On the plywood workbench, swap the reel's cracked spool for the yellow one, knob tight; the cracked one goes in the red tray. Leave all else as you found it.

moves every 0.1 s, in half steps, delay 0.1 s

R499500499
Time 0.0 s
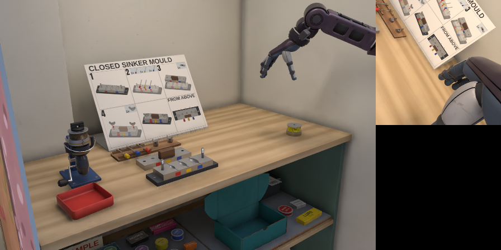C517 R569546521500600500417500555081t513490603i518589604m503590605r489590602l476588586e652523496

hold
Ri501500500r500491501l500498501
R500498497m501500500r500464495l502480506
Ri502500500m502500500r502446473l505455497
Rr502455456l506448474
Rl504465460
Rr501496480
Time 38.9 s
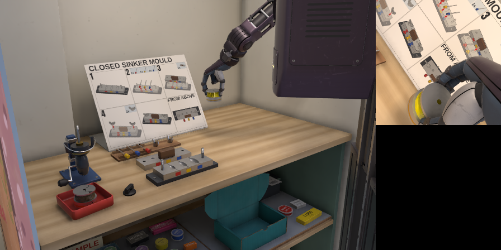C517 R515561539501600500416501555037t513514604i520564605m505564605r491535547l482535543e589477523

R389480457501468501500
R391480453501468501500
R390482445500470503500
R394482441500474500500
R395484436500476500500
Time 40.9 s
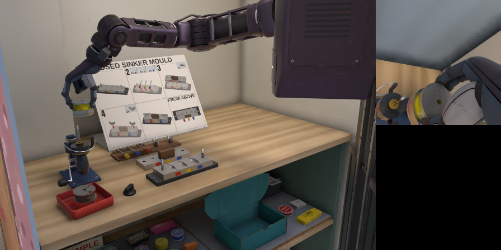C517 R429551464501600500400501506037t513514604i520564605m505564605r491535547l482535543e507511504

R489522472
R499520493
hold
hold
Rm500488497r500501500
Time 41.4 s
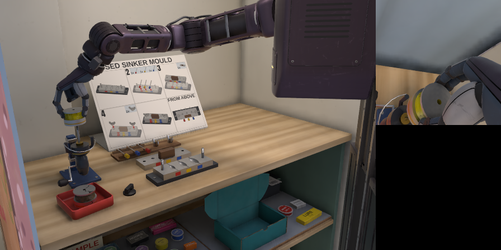C517 R428554461500600500400500506037t513514604i520564605m505564605r491535547l482535543e505513502

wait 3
R503498497
hold
R503498497
hold
hold
R503500497
R506502498
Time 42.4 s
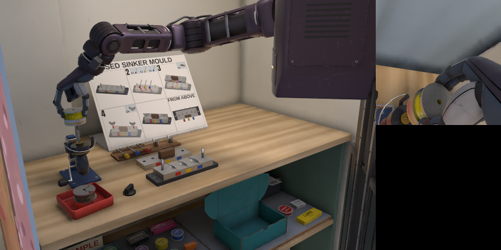C517 R428554461500600500400500506037t513514604i520564605m506564605r491536547l482535543e505513502

R507506496
R507508496
R504510496
R503512497
R500510497
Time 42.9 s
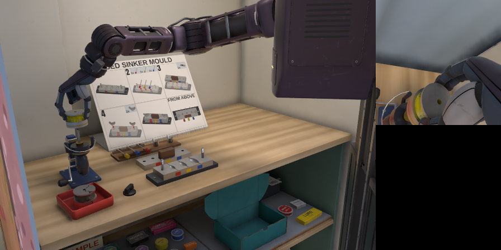C517 R429556461500600500400500506037t513514604i520564605m506564605r491536547l482535543e506514502

hold
R500500497
hold
hold
R503512497t503522495
R503528497
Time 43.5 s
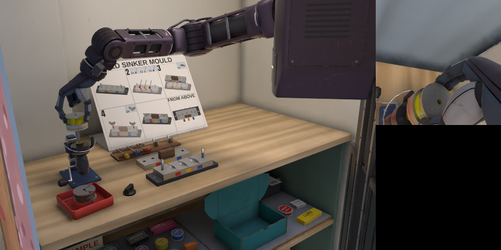C517 R429558461500600500400500506037t513514604i520564605m506564605r491536547l482535543e506515502

R503538497
R501536499
R501530499
R501524499t501517497i498490499m500491498
R502514496t500506499i499497499m500497499
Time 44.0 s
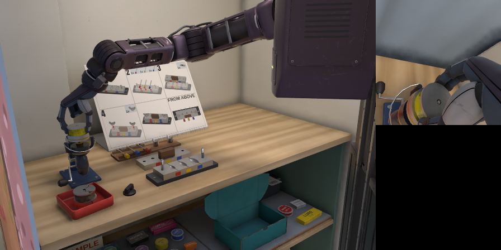C517 R429566461500600500400500506037t514514604i520564605m506564605r491536547l482535543e506520501

Rt500499500i500501500m500501500
Rt500497500i501503500m500503500
Rt500495500i500505500m500505500
Rt500488500i500513500m500513500r500498502l500498502
Rt499490500i500510500m500510500r500499503l500499502
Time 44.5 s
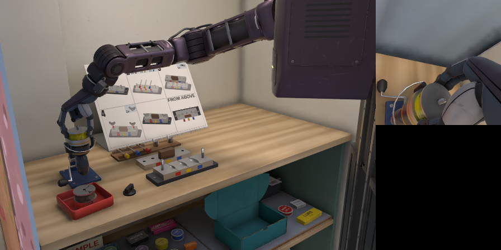C517 R429567461500600500400500506046t514510605i520568605m506568606r491536547l482535543e506520501

Rr500498506l501498504
Rt499498500l500499502
Rr500500502l500500501
Rr500500502l500500501
Rt500501500
hold
Rr500500502l500500501
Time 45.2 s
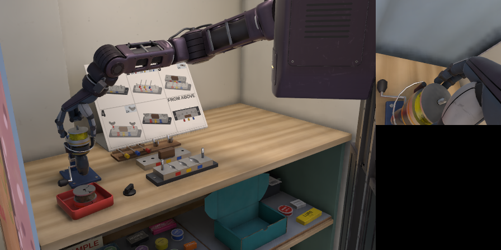C517 R429567461500600500400500506062t513502605i520577606m506577606r492534555l482533548e506520501

Rl500500501
Rl500500501
R501488499l501500501
R501468499l501500501
R503450489500502500500
R512446471500504500500l500500501
R526466448500506500500t500511500i500489500m499488500e485474492
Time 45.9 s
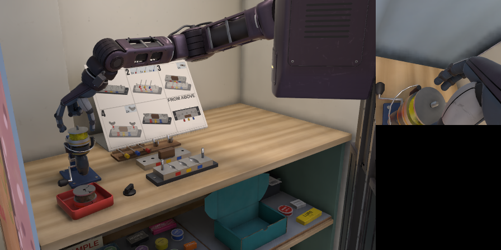C517 R429561460500600500400500507062t513502605i520577606m506577606r492534556l482533549e505517501

R544500426501508501500e481472488
R564532422500510500500t500511500i500489500m500488500e481476485
R577552437501512499500t500509500e488480492
R587562460500512500500t500503500i500495500m500495500e496482501
R592570483500512500500t500503500i500496500e501484507
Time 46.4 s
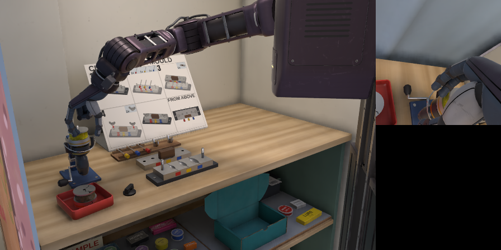C517 R443565445500600501401500515036t513515605i520565606m505564606r492534556l482533550e502511499

R588572499499510499500m500498499e504490507
R579574513500508497500t500509498i499495499m500495498r500500498l500500499e509504510
R560566516500506497500t500502500i500499500m500499500r500499500l500499500e512516511
R536554511r500499500
R517534504500502500500m500502501r500500501
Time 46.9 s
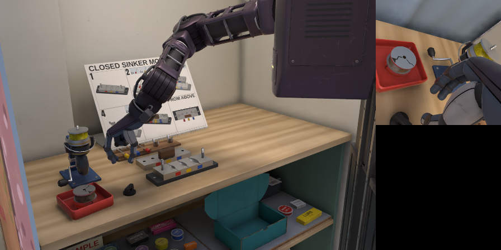C517 R460581446500600500402500521025t513521604i520559605m505559604r492534555l482533549e504512501

R504516499
R501504499t500499500
hold
hold
R499516490t500505499i500497499m500498499l501501500
R498532483t500509498i499495499m500496499r500500498l501501499
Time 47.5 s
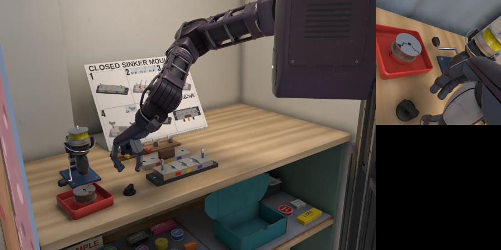C517 R462586447500600500402500522030t513518605i520560606m505561605r492534556l482532550e504515500

R497544481t500503500i500498500m500499500r500500499l500501500
R498544489t500506499i500497500m500497500r500500499l500500499
R500538494t500498500i500501500m500500501r500500501l500500501
R500530497t501505499i500497499m500496499r500501500l501500500e500514492
R500516497t500499501i500499500m500497500r500500501l500500501
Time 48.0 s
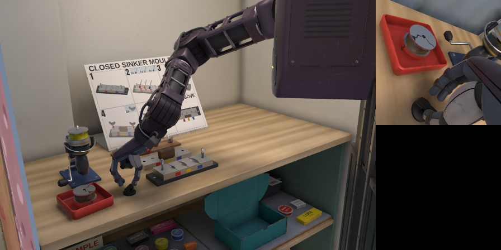C517 R461596444500600500402500522020t513525603i520556605m505557605r492534555l482533549e504522497

R500504497t500503500i500498500m500497499r500500499
Rt501509497i499495499m500495498r500500498l500500498
Rt499500500i500501500m500500501r500500501l500499500
Rt500504499i500499500m500498500r500500499l500500499
Rt499498502i501498501m500498501r500500502l500500501
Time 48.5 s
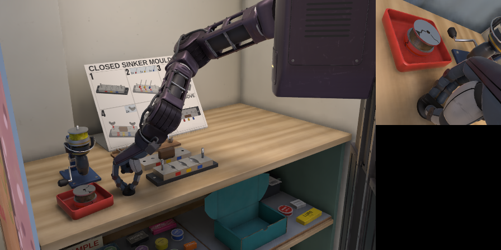C517 R461597444500600500402500522011t513530603i519553604m505553604r492534555l482533549e504522496

Ri500498501m500496501r500500501
Rt500500502i500497501m500496501
Rt500503501i500495500m500496500
Rt500504500i500494500m500494500
Rt500500499i500493500m500499500
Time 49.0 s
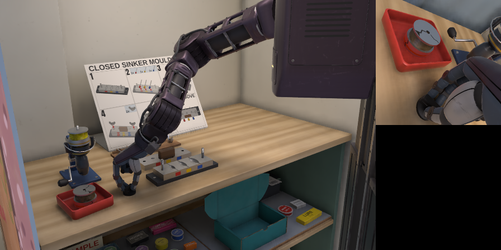C517 R461597444500600500402500522008t513529605i520550606m505549606r492534556l482533550e504522496

Rt501508497i499497498m500497498r500500499
Rt502516494i499495497m500495496r500500498l501500498
Rt503522492i498494496m499492495r500500497
Rt502520493
Rt502518493i498492497m499491496r500500498l501500498
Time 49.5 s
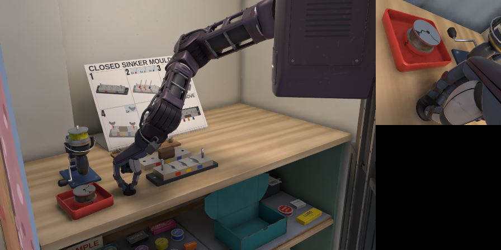C517 R461597444500600500402500522005t513531604i520549605m505548605r492534553l482533548e504522496

Ri498491497r500500498
Rr500500498l500500498
hold
R501490499r500500498l500500498
R501472499
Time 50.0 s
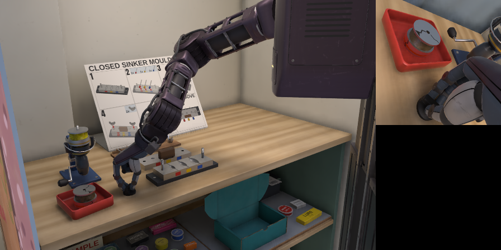C517 R461597444500600500402500522005t513531604i519549606m505548605r492533551l482533546e504522496

R497446500
R493422501r500501498l500501499e493450517
R484406506500498500500e493434519
R474396513500496500500e492412518
R461394519500494500500e495402515
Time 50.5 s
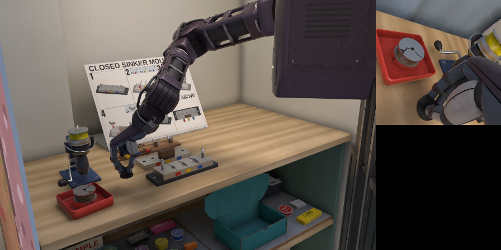C517 R459581445500600500402500521005t513531604i519549606m505548605r492534548l482534544e503509500

R451400523500492500500r499501499l500501499e501412513
R440408529501490499500
R431416534500490500500
R423424539500490500500
R417440542500488500500
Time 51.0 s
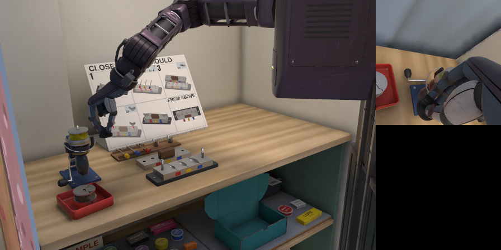C517 R447560452500600500401500515005t513531604i519549606m505548605r491535548l482535543e504494503

R420462539500488500500
R433494533501490501500t501517493r500501499
R456518520
R480530507
R496524501
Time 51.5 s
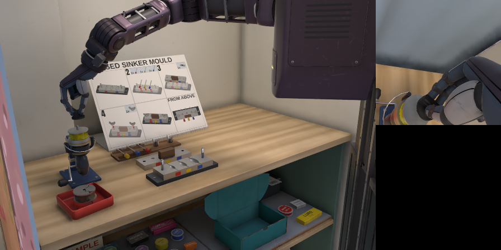C517 R429554461500600500400500507005t512531604i519549605m505548605r491536547l482535543e502492501

hold
R503502497
hold
hold
hold
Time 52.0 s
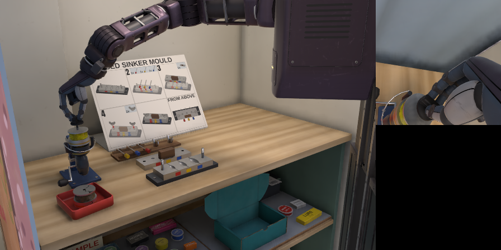C517 R429557461500600501400500507005t512531604i519549605m505548605r491536547l482535543e502494501

hold
R500500497
R500502497
R500504497
R502506496
R502508496
R503508497
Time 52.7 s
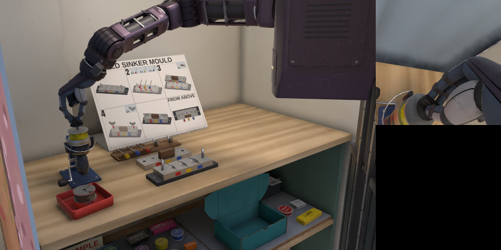C517 R429558461500600501400500507005t512531604i519549605m505548605r491536547l482535543e502495501

R501508499
R501508499
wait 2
Rt501513496i499494498m500493497
Rt500504499i500498499m500498499
Rt500499500i500501500m500501500
Rt500497500i500503500m500503500
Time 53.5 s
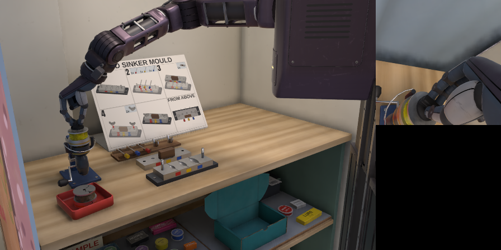C517 R429560461500600501400500507007t512529605i519549605m505548605r491536547l482535543e502496501

Rt500496500i500505500m500505500
Rt500486500i500514500m500515500r500499503l500499503
Ri500512500m500512500
Rt501491500i500508500r500498506l501498505
Rl500500503
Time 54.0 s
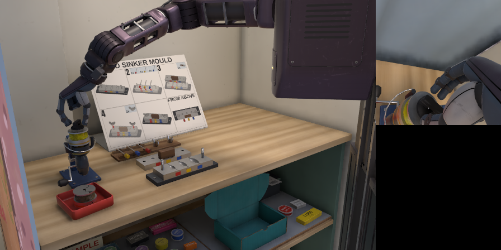C517 R429560461500600501400500507034t512516605i519562605m505562605r491535550l482534546e502496501

Rr500500503
R500500497r500500502l500500501
R497500497r500500502l500500501
R492500494
R489500491l500500501
R488502487r500500501
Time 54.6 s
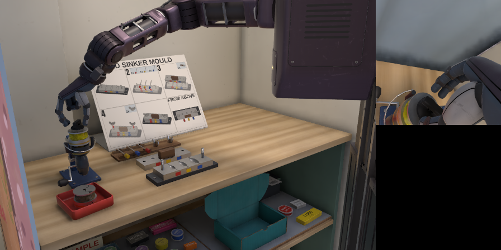C517 R428560460500600501400500507034t513515605i519562605m505563605r491534555l481534549e501496500

R484502482
R478500482l501500501
R472498490
R470498500t500503500
R472500514t500505499l500499500
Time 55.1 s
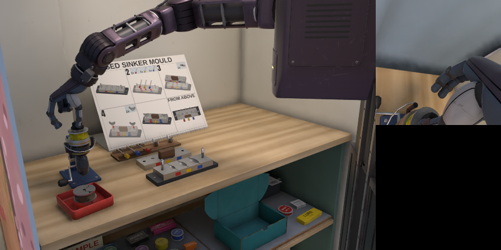C517 R422560458500600501400500507039t513511605i519562605m505563605r491534556l482533550e497497495

R480502526t498507499
R494502535500500500500t497507499e508496512
R508502536t496506499
R522500528t496502500
R533500516t495499500
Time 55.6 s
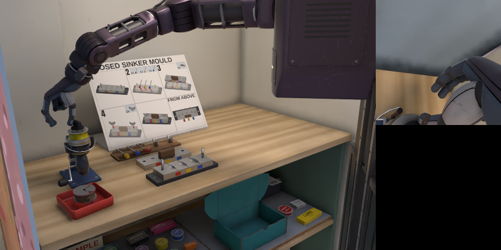C517 R420560464500600500400500507029t515521604i519562605m505563605r491534556l482533550e499497497

R537500499t496496500
R533500486t498495501
R523500472t500494501
R511498464t501494501
R495500461t502494501
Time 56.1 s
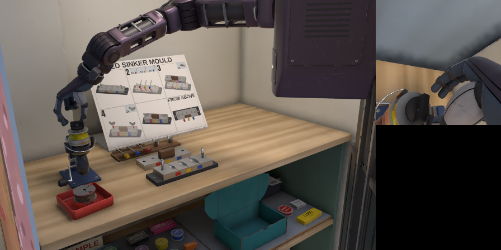C517 R427560463500600500400500507031t509519604i519562605m505563605r491534556l482533550e501496500

R484500466t503495500
R473500479t505498500
R468498494t506501500
R468498509t505504500
R476500521t503508500
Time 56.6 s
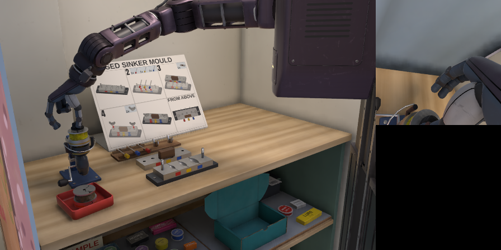C517 R421560458501600500400501507042t514508605i519562605m505563605r491534556l482533550e497498494

R488502532t500509500
R504502537t498510500e510494518
R518502532t496508499
R530502522t494505499
R538502506t493500500
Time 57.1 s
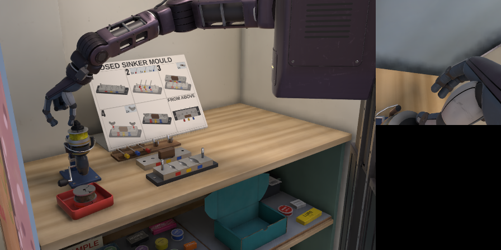C517 R421560464500600500400500507028t517522604i519562605m505563605r491534556l482533550e500497498

R537500491t495496501
R528500475t497494501
R515500465t499493501
R499500463t501493501
R487500464t503493501
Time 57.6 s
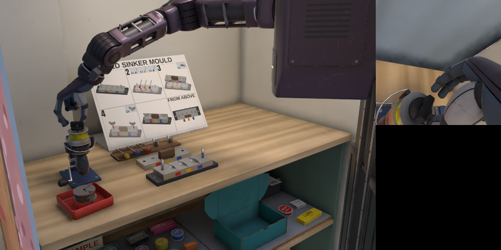C517 R427561461500600500400500507031t508519604i519562605m505563605r491534556l482533550e501497499

R475498474t505495500
R468498488t506499500
R467500505t506502500
R473500518t505506500
R484502530t502509500e504498504
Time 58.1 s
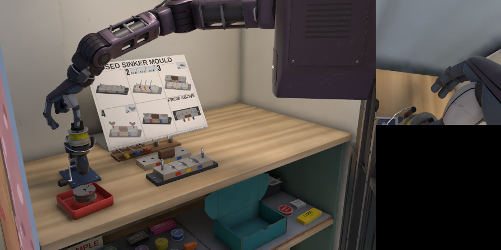C517 R421560458501600500400501507042t515508605i519562605m505563605r491534556l482533550e497498494

R499502535t499510499e512492516
R514502533t496509499
R525502526t494507499
R535502512t492502500
R538502498t493497501
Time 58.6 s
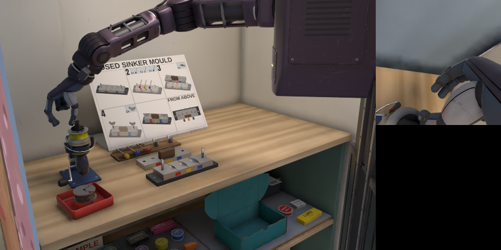C517 R422561465500600500400500507027t516523603i519562605m505563605r491534556l482533550e500497499

R531500481t495494501
R519500467t498493501
R504500462t501493501
R492500464t503493501
R478498472t505495501
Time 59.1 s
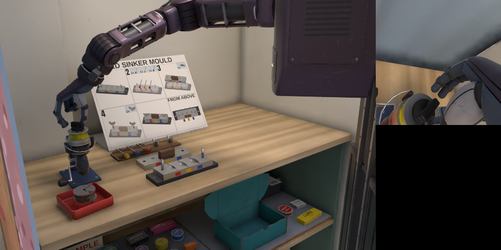C517 R426561460500600500400500507033t507517604i519562605m505563605r491534556l482533550e500497498

R470498484t506498501
R467500500t506501500
R472500514t505505500
R481502527t503508499
R492502536t499510499
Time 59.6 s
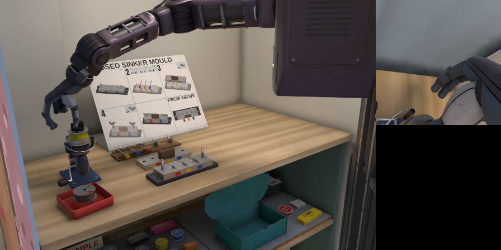C517 R420561459501600500400501507042t516508605i519562605m505563605r491534556l482533550e497498494

R508502536t497510499
R521502530t495508499e520492528
R533502516t493503500
R538500501t493498501
R535500485t495495501
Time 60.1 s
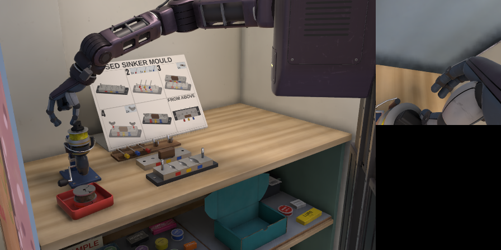C517 R423561465500600500400500507026t514524603i519562605m505563605r491534556l482533550e501497500

R524500470t497493501
R509500462t500493501
R497500460t502493501
R488498471t504494501
R485498484t505497500
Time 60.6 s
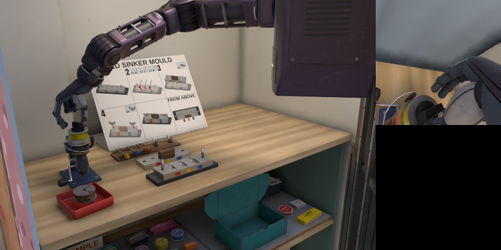C517 R426561459500600500400500507035t508515604i519562605m505563605r491534556l482533550e499497498

R482498495t505500500
R480498499t505502500
R480498504t505505500
R480498507t504508500
R482498510t503512500
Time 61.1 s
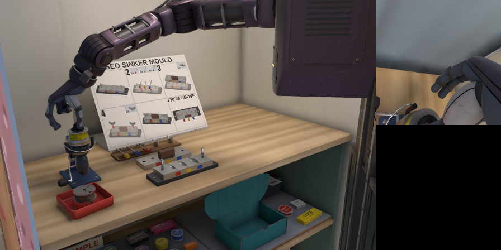C517 R422561458501600500400501507045t513505605i519562605m505563605r491534556l482533550e498498495

R482498513t502516499
R483498517t500520499
R485498519t498523498
R486500518t496526498
R489500518t494526497e501492501
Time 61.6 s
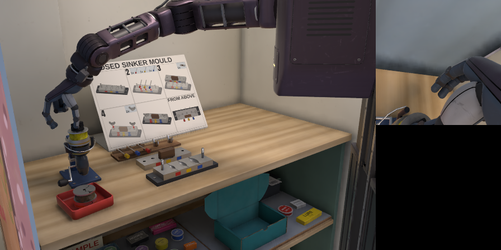C517 R420561460501600500400501507046t521504605i519562605m505563605r491534556l482533550e498499495

Rt493528496
Rt492530496
Rt489531495
R489500512t488533494
Rt488534493
